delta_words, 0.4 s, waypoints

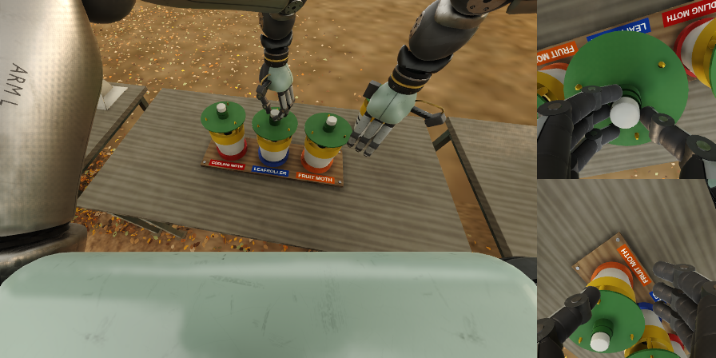R 255 354 323, -1 100 0, -64 0 -77, 53, tips 0 -36 145, 23 35 147, 0 34 147, -23 35 146. L 20 390 472, 1 100 -4, -87 3 50, 27, tips 0 22 145, 23 -13 145, 0 -23 148, -23 -13 145. Base. Head 0 60. Camera 626, 0 87 50, 100 0 0

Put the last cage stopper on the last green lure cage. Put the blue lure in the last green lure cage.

R right 0 open 1t500500500i500499500m500500500r500500500 L up 17 tipaway 2 open 13t500507500i500488501m500494499r500488501 B500500500
